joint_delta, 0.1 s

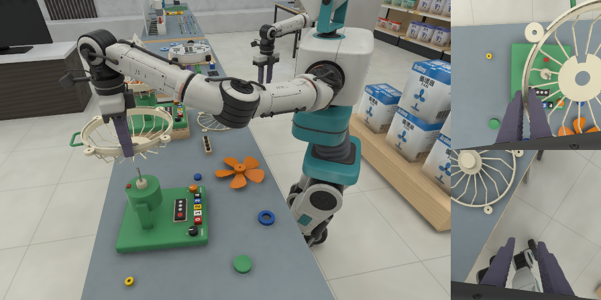R joints 116 69 -115 127 -83 84 -90, 352 -285 211, 0 0 -100, -55 -83 0, 38. L joints 112 64 -92 57 88 -110 32, 470 567 352, 0 0 -100, 64 -77 0, 10. Torso joints 386. Base. Camera 4 982 756, 34 -74 -59, -92 -40 -2

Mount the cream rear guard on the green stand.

R500499500500500500500500 L511526471445488521331491 B500500500
